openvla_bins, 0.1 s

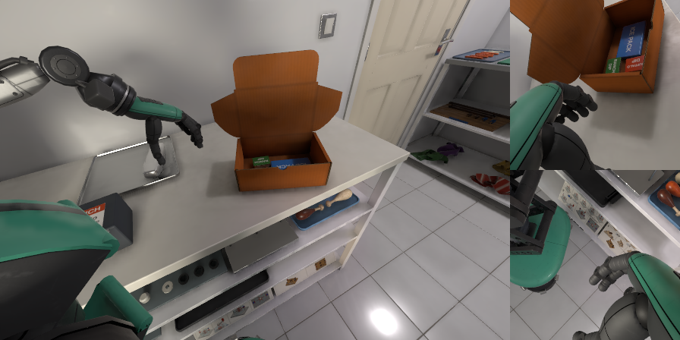R 425 262 225, 14 97 22, -63 -8 77, 60, tips 15 9 124, 24 85 125, 6 85 125, -9 41 66, -22 39 59. L -176 -46 436, 9 76 64, -75 47 -46, 78, tips 15 0 124, 21 -93 125, 4 -94 126, -12 -94 121, -27 -94 108. Base. Head 32 33. Camera 1275, -8 -75 -65

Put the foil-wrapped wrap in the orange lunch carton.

128 128 128 128 128 128 160 128 128 128 128 128 128 128 128 128 128 128 128 128 128 128 115 125 138 129 135 134 186 128 123 129 128 130 129 128 130 128 128 128 128 128 128 128 128 128 128 128 128
